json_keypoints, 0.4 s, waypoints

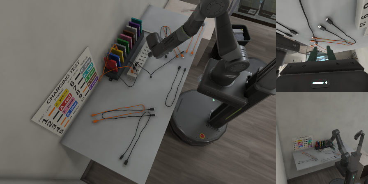R 448 -10 100, -29 -60 -74, 90 -43 0, 32. Base. Camera 289 785 991, 20 -41 -89, -90 -44 0
{"arm": {"points": [482.0, 62.6, 189.7, 424.2, 1.2, 100.6, 470.9, -20.9, 100.4]}, "base": [0.0, 0.0, 0.000]}

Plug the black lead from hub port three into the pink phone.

{"arm": {"points": [420.9, 17.3, 122.4, 352.9, -64.8, 61.5, 399.5, -87.1, 61.5]}, "base": [0.1, -0.1, 0.000]}
